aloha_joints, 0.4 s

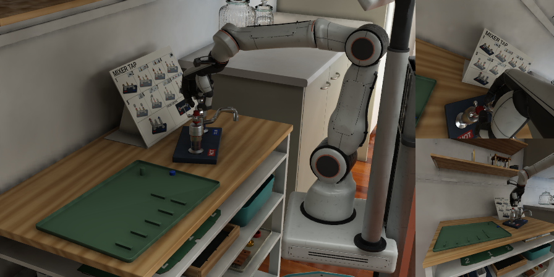R joints 16 -15 116 -33 54 18, 517 -164 178, 0 0 -100, 78 -63 0, 9, tips 24 45 155, 25 89 157, 9 62 105, -14 56 92, -30 56 82. Torso joints 296. Base. Camera 106 1601 857, 19 -90 -40, -98 -21 1
[0.279, -0.269, 2.029, -0.581, 0.941, 0.315, 0.07, 0.024, 0.045, 0.155, 0.025, 0.089, 0.157, 0.009, 0.062, 0.105, -0.014, 0.056, 0.092, -0.030, 0.056, 0.082, 0.296, 0.000, 0.000, 0.000]

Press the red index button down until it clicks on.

[0.279, -0.269, 2.029, -0.581, 0.941, 0.315, 0.00, 0.024, 0.050, 0.155, 0.026, 0.080, 0.157, 0.008, 0.062, 0.105, -0.014, 0.057, 0.093, -0.030, 0.056, 0.085, 0.296, 0.000, 0.000, 0.000]
